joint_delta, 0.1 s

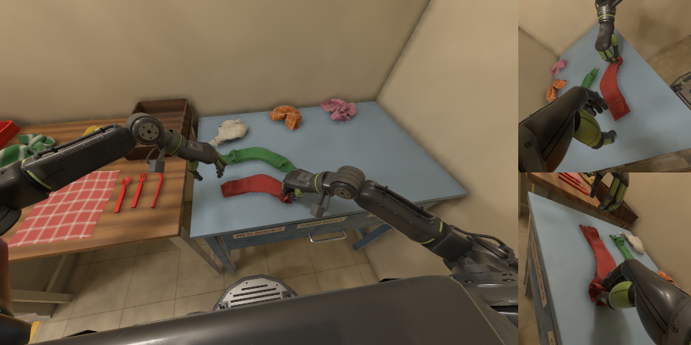R joints 14 52 -33 126 48 -55 6, 396 -156 838, 10 10 -99, 72 68 14, 0, tips 15 39 125, 21 54 126, 2 51 126, -13 47 122, -28 49 110. L joints 76 45 -82 100 99 -59 -32, 460 99 915, -1 1 -100, -15 99 1, 44, tips 15 -17 124, 21 -76 126, 4 -76 125, -13 -76 122, -28 -79 109. Torso joints 412. Base. Head -8 52. Camera 96 -11 1374, 61 -9 -79, -14 -99 0

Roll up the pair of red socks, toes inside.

R500500499499501499500500t507545473i497474487m503485492r500500500l500501500 L500500500500500500500501t499500500i500500500m500500500r500500500 B500500500
